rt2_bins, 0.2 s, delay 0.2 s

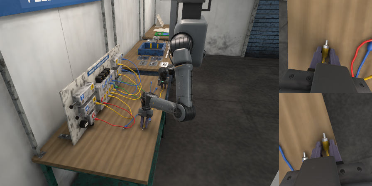R 174 -372 16, -5 -38 -93, -99 12 0, 23. L 245 238 16, 5 37 -93, 99 -12 0, 23. Base. Camera 32 1247 871, 20 -85 -49, -97 -22 -2

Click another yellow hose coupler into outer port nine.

0 128 128 128 128 128 128 254 128 128 128 128 128 128 255 128 128 128
